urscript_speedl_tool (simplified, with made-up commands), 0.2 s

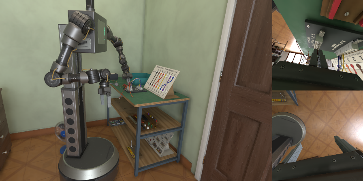R -189 406 1001, 10 98 -20, 52 -22 -82, 110. L -57 417 1645, 27 72 -64, 92 0 39, 5. Base. Camera 1265, 1 28 96, 100 -5 0

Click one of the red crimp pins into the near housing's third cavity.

right: speedl(in_tool([0.000, 0.000, 0.000, 0.00, 0.00, 0.00]), a=5)
right: rq_move(0)
left: speedl(in_tool([0.014, 0.000, 0.015, 0.00, 0.00, 0.00]), a=5)
left: rq_move(255)
set_base([0.000, 0.000, 0.00])
